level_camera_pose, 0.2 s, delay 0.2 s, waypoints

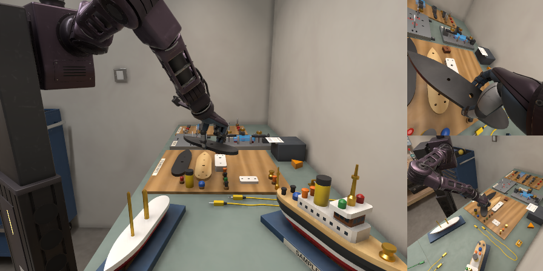R 25 215 716, -4 100 8, 77 -2 63, 49, tips 13 8 105, 21 70 105, 5 70 105, -9 35 47, -18 35 43. Base. Camera 357, 0 26 97, 100 1 0
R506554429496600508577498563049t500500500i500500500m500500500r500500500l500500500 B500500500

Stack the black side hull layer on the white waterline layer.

R500550420494600508565498576034t502533492i498483497m499483496
